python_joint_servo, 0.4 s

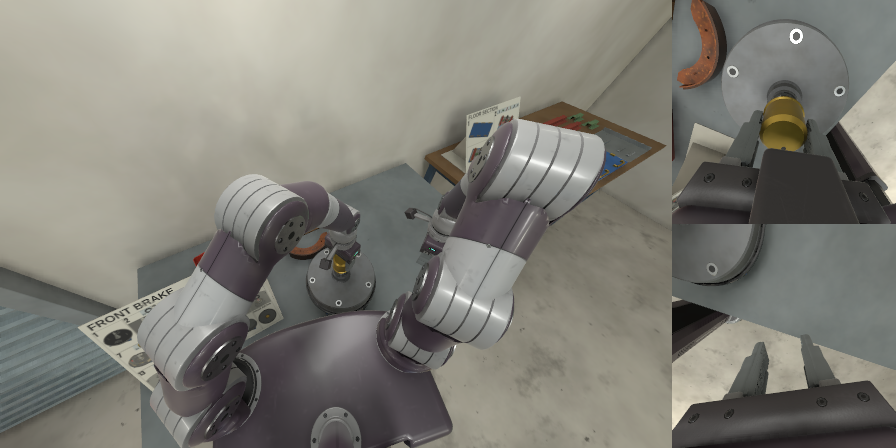R joints 40 1 25 126 0 28 95, 261 -361 245, 0 0 -100, 71 -71 0, 42. L joints -49 28 20 96 -1 36 -5, 325 -117 206, 1 0 -100, -83 -56 -1, 54. Torso joints 843. Base. Camera 12 -20 850, 57 -14 -81, -25 -97 0
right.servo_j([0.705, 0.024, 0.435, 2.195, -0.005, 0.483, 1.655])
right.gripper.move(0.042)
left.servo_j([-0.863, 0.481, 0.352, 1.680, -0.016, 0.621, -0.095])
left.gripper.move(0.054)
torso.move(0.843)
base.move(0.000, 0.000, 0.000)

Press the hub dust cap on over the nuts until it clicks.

left.servo_j([-0.863, 0.545, 0.387, 1.659, -0.018, 0.543, -0.093])
left.gripper.move(0.037)
